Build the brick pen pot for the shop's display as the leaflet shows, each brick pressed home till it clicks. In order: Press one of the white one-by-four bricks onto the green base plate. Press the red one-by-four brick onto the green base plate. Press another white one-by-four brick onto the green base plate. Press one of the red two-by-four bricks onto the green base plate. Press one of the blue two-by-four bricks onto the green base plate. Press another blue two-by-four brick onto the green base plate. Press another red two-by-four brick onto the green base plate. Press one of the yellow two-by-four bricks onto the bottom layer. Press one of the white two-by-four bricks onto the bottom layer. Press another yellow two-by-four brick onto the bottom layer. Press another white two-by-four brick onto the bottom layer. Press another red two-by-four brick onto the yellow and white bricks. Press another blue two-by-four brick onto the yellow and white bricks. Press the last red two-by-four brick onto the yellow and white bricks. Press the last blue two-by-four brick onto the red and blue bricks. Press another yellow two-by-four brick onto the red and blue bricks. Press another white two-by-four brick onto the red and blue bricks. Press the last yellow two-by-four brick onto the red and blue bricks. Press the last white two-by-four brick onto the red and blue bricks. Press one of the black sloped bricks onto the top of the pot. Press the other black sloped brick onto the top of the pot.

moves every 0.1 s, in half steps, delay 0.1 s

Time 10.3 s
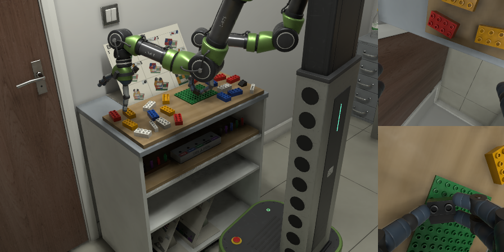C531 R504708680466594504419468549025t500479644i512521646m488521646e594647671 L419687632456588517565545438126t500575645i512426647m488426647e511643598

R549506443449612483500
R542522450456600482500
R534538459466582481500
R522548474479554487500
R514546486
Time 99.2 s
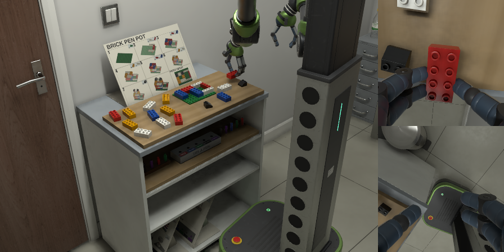C531 R605678734500600500598500480046t500468645i512531647m488531647e612648649 L547712736502600497435503576025t500521644i512479647m488479647e548630642

L427466431
L398474405499502498500
L380484387497502500500
L371492379
L368496376497500500500
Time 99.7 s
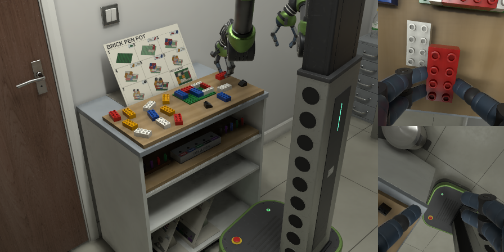C531 R605678734500600500598500480046t500468645i512531647m488531647e612648649 L529707719503600497435504576025t500521644i512479647m488479647e541642621

L368498376497500500500
L368500378
L372502380497502500500
L385508393
L405514410
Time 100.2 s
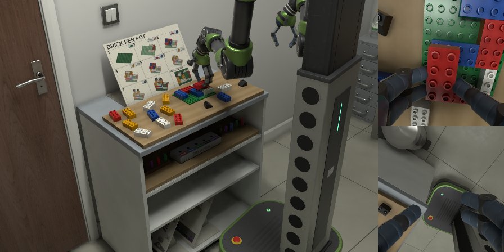C531 R605678734500600500598500480046t500468645i512531647m488531647e612648649 L503708696504600495436506576025t500521644i512479647m488479647e536648602

L439512442
L468508467498500501500
hold
hold
hold
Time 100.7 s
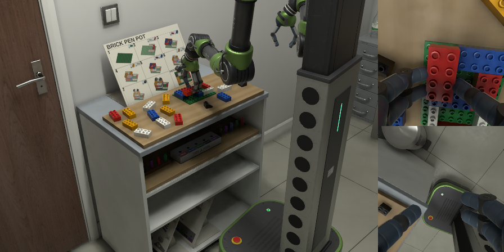C531 R605678734500600500598500480046t500468645i512531647m488531647e612648649 L496709688504600494436507576025t500521644i512479647m488479647e536648598

hold
L502514499i500527488m500527488
L502528499500500497500
L501534502
L503532503
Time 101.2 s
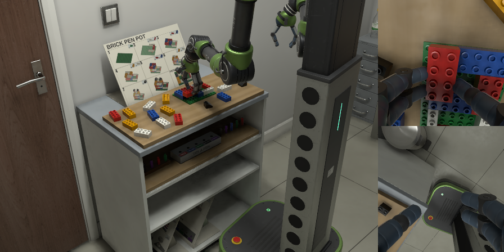C531 R605678734500600500598500480046t500468645i512531647m488531647e612648649 L496713688504600494436507576025t500521644i512479646m488479647e536648598

L503524503
L502520499
hold
hold
L500502497
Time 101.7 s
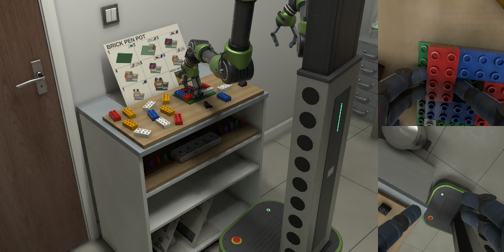C531 R605678734500600500598500480046t500468645i512531647m488531647e612648649 L496716689505600494436507576025t500521644i512479646m488479647e536648599

hold
hold
L499508496502500496500
L501516494505500491500
L499522493507500486500
L500528490507500484500
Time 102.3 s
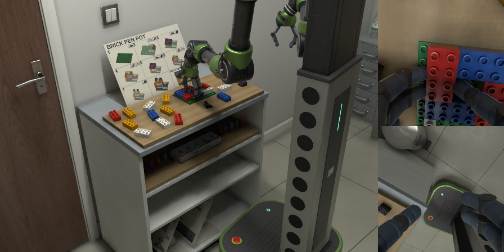C531 R605677734500600500598500480046t500468645i512531647m488531647e612648649 L496717689508600497436508577025t500520644i512479646m488478647e535648599

L500532490t500471487
L501534489t500470485i500527490m500526489
hold
L503534487
hold
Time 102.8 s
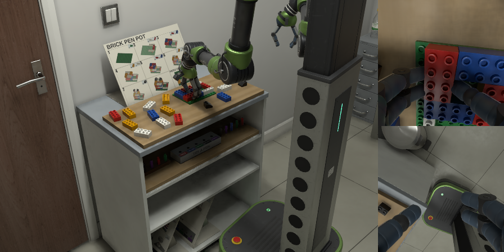C531 R605678734500600500598500480046t500468645i512531647m488531647e612647649 L496717689512599500437508577024t500518642i512477646m488476647e535648598

hold
L503534487495500491500
L504534489493500485500
hold
hold
L505534488
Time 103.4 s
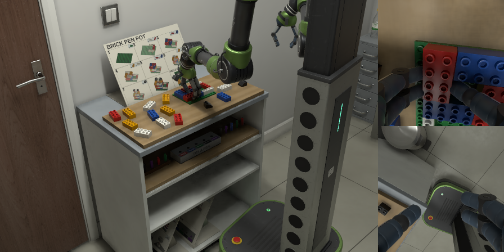C531 R605677734500600500598500480046t500468645i512531647m488531647e612648649 L495718690516599499437511577024t500516641i512475646m488475647e534648600

hold
Lt500475489i500530489
hold
hold
L505534488494500492500
L505534488491500489500
